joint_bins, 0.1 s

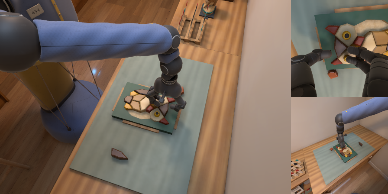R joints 115 20 -124 95 -63 20 -19, 814 -79 60, 0 0 -100, -100 -4 0, 40, tips 0 -32 159, 15 30 161, -15 30 161. Torso joints 610. Base. Camera 980 -578 893, -26 49 -83, 88 47 0

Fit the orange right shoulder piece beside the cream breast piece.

126 125 131 126 126 127 159 66 128 128 128 128 128 128 128 128 128 129 128 128 128
